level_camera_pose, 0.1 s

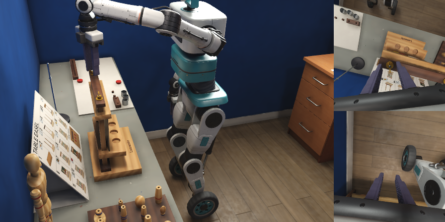R 78 1261 1922, 0 100 0, 29 0 -96, 36. L -279 560 1168, 0 100 -1, 66 -1 -75, 43. Base. Camera 1728, 1 54 84, 100 -3 0
R520815731500600500529500404036 L430640542500600499566499425043 B500500500

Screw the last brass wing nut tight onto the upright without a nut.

L430640542500600499592499461043
